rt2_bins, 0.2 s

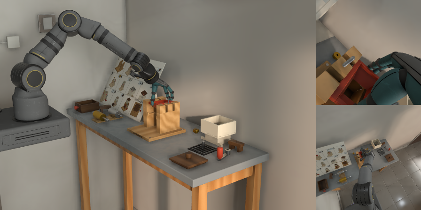R 580 -131 134, 4 -1 -100, 100 3 4, 81, tips 12 -8 104, 18 87 105, 3 86 105. Base. Camera -382 -1525 610, 54 79 -28, 83 -56 -1

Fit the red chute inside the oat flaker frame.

0 128 127 122 131 130 128 44 128 128 128 128 128 128 128 128 128 128 128 128
